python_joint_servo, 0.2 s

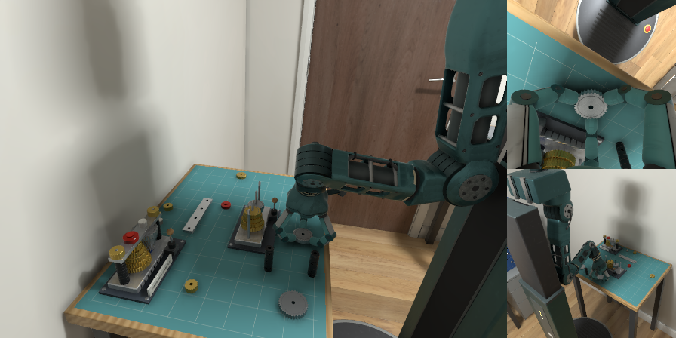R joints -11 -19 119 -41 -105 -89, 264 -35 4, 0 0 -100, -1 100 0, 40, tips 0 -29 135, 24 14 135, -23 13 135. Torso joints 723. Base. Camera 287 497 461, 16 -87 -47, -98 -20 3
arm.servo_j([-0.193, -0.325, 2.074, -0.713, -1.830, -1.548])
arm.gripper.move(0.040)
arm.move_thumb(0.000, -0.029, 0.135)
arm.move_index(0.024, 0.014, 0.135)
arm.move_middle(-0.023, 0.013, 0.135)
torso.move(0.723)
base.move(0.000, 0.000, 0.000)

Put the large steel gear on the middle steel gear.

arm.servo_j([-0.158, -0.283, 2.187, -0.740, -1.884, -1.728])
arm.gripper.move(0.025)
arm.move_thumb(0.000, -0.020, 0.131)
arm.move_index(0.009, 0.006, 0.126)
arm.move_middle(-0.009, 0.005, 0.127)
